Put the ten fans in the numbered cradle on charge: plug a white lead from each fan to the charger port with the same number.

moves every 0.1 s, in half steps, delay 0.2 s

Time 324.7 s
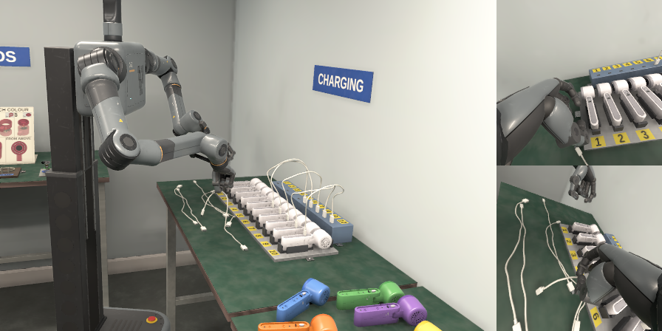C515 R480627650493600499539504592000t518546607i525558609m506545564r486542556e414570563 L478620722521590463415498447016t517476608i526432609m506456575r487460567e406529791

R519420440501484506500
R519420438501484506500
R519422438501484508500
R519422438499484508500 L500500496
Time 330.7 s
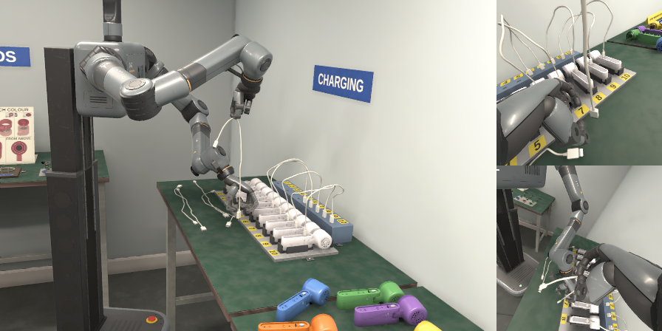C515 R492556611483598493493506600000t518546607i525558609m506545564r486542556e431536553 L499638624498592460400497496016t517476608i526432609m506456575r487460567e448568725

L496500478500508500500t500497500i500503500
L494500458498516500500t500495500i500505500
L495500462498520500500i500505500
L498500478498520500500i500505500
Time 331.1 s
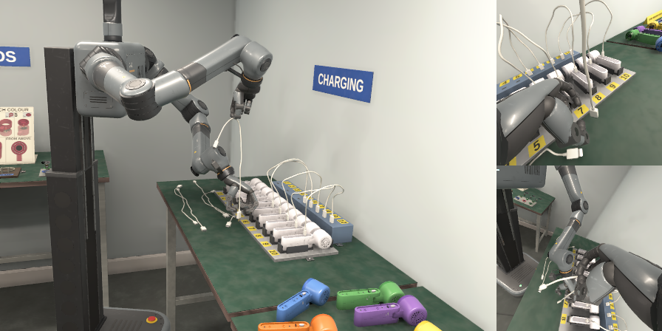C515 R492556611483598493493506600000t518546607i525558609m506545564r486542556e431536553 L499639621497592460400496500014t517475608i526433609m506456575r487460567e448568722

L499500492t500498500i500505500
L500500500500504500500t500498500i500505500
Lt500498500i500505500
R500500502 L500498502t500497500i500505500
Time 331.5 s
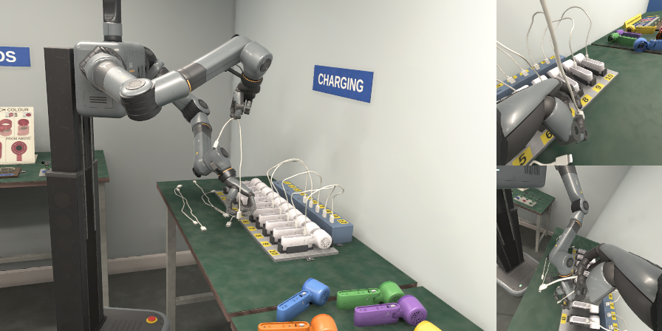C515 R492556611483598493493506600000t518546607i525558609m506545564r486542556e431536553 L498639616492591460401497511006t517471608i525440609m506456575r487460567e449567721

Lt500497500i500505500e504494502
R500500500 L500500500t500496500i500506500
Lt500496499
Lt500497498i500503498
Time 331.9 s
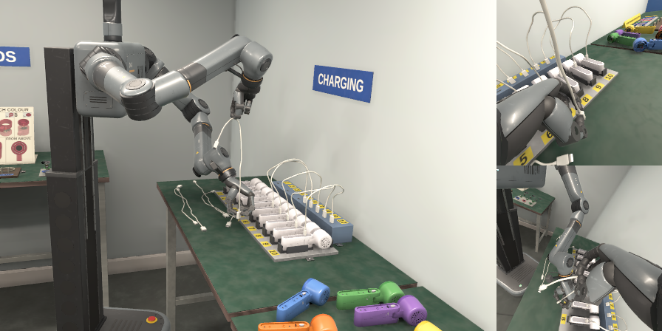C515 R492556611483598493493506600000t518546607i525558609m506545564r486542556e431536553 L498639617492591460401497511000t517468608i525445609m506456575r487460567e450566721

Lt501491495i499507494m500500497r500500497
R498500504500502500500 L499494510500496500500t502486492i499512490
R497504516500504500500 L497484534500488500500t503484492i499513490m500500497r500500497
R497512536502506498500 L497474562500478498500t503484492i499515490m500500497r500500497
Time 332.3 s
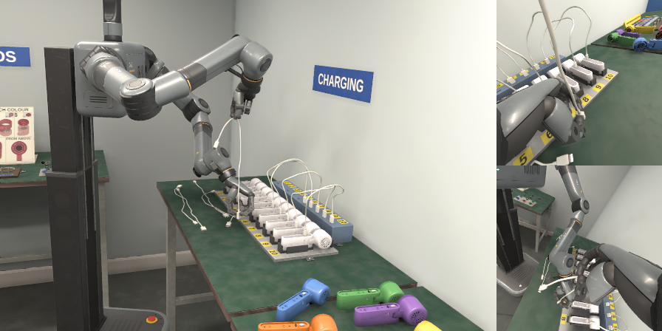C515 R492556611483598493494506600000t518546607i525558609m506545564r486542556e431536553 L498639617492591460401496511000t517467608i524447609m506456573r487460565e450566722

R499518558502510496500 L500466586500468498500m500500497r500500497e488500571
R506522570501514494500 L505464600500464500500m500500497r500500497e489494575
R512524573501514494500 L517464601500464500500m500500497r500500497e486492569
R520524571502514496500 L532468596500464500500e487490557
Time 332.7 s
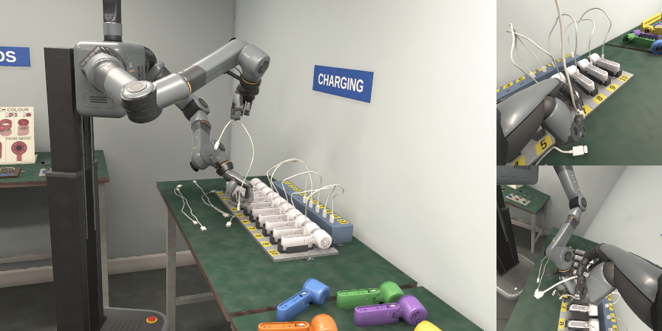C515 R492559620484599494500506600000t518546607i525558609m506545564r486542556e432539555 L498632631501591459400497492000t516466607i524448609m506456570r487460562e447566736

R532522565502514496500 L550472590502466500500m500500497r500499497e492486545
R543520556502514496500 L565480581502472500500e501484530
R554518547501512494500 L580488567502476500500t504484492m500500497e507482513
R564516541502510496500 L591494556500480500500m500499498r500499499e514484499
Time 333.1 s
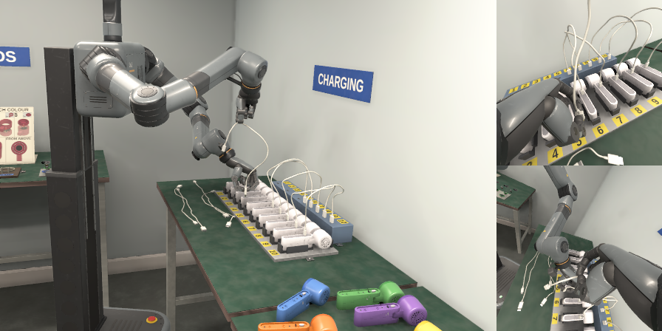C515 R496564634487599496509505599000t518546607i525558609m506545564r486542556e437541560 L505626649510591461405497470000t516466608i524448609m506456567r487459559e445564745

R567514532500508496500 L598498544500486500500e521484484
R566514524500506496500 L601504535502488500500e523488470
R562512519502506496500 L601508531502488498500e525488462
R552514516502506498500 L595510528500490498500
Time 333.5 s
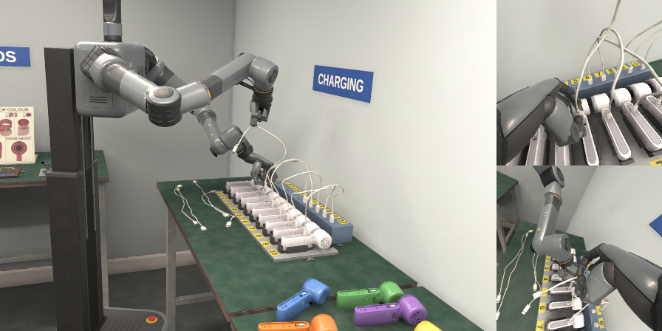C515 R511568644489599498517504598000t518546607i525558609m506545564r486542556e447541571 L527625663516592463411497455000t517466608i524448609m506455564r487458557e450560743

R541516514500504498500 L586512525500492498500
R533516511500504496500 L572516520500494498500
R525518508 L556522515500494500500
R514516505 L537522511
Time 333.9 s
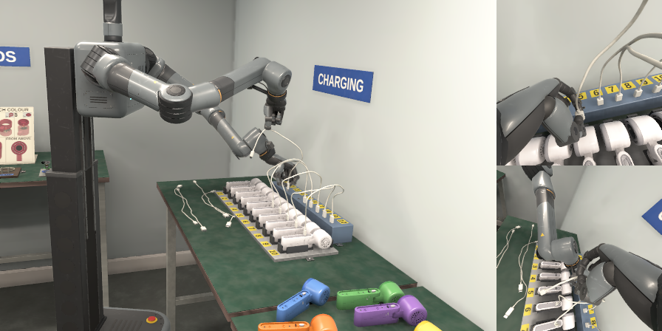C515 R522571647490599498521504598000t518546607i525558609m506545564r486542556e451541579 L547628669519592464414498449000t517466608i524448609m506455564r487458557e454559733

R506512503 L518520504
R502508500 L506514501
hold
R498500502 L498500502500498498500
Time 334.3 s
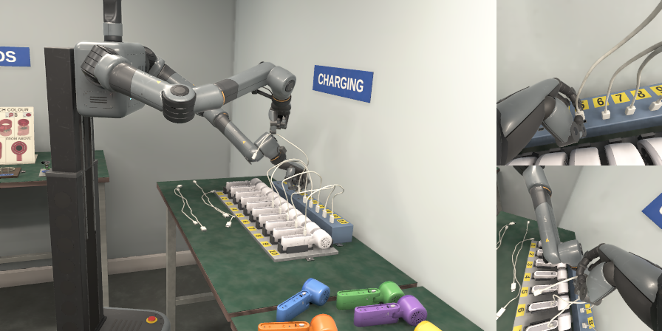C515 R525574648491600499522503598000t518546607i525558609m506545564r486542556e452541580 L554632671519592465415497447000t517466608i524448609m506455564r487458557e455559727

hold
hold
hold
L500502498500502500500
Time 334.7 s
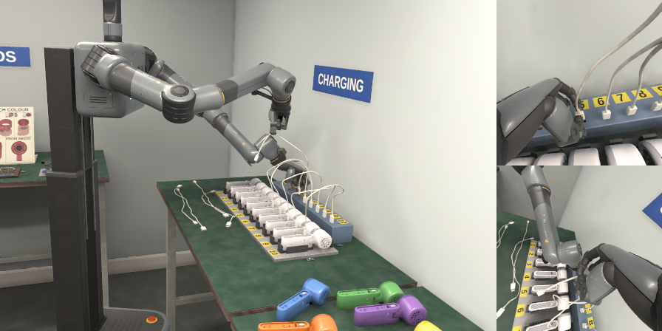C515 R525575648491600499522503597000t518546607i525558609m506545564r486542556e452541581 L555633671520591465416498446000t517466608i524448609m506455564r487458557e454560727

R500500498 L502506496500504498500
L502506498498506498500
L500504500
L500506502
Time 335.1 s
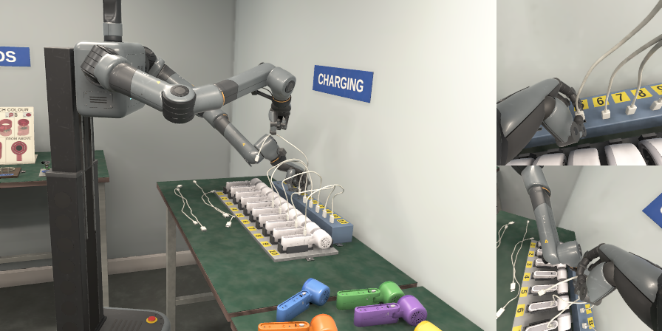C515 R525575648491600499522503598000t518546607i525558609m506545564r486542556e452541581 L555634671520591464415499448000t517466608i524448609m506455564r487458557e454560726

L500508500
L500512500
L498512500
L498508500
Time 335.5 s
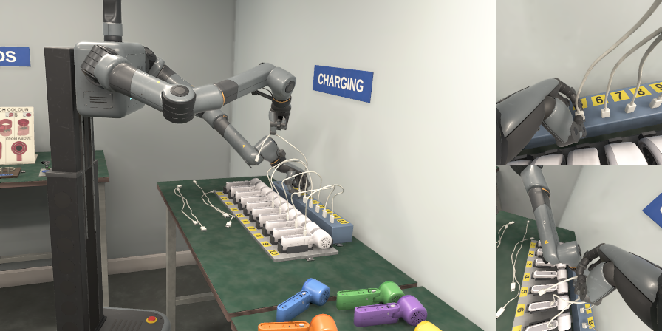C515 R525575648491600499522503597000t518546607i525558609m506545564r486542556e452541581 L555635671520591463414498449000t517466608i524448609m506455564r487458557e454561725

hold
hold
L498512500
L498520500500498500500
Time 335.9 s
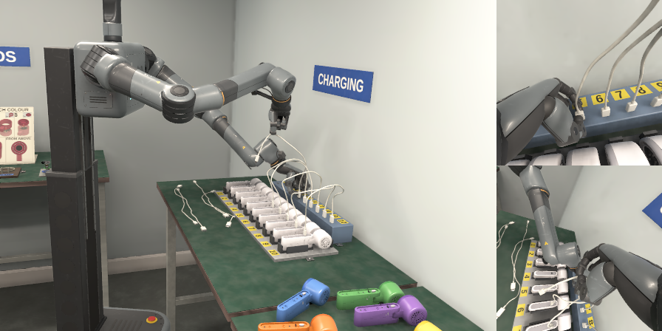C515 R525575648491600499522503597000t518546607i525558609m506545564r486542556e452541581 L555636671520591463414498449000t517466608i524448609m506455564r487458557e454561725

L498522500
L498520500
R502500500 L498524500
R504502500 L498526500
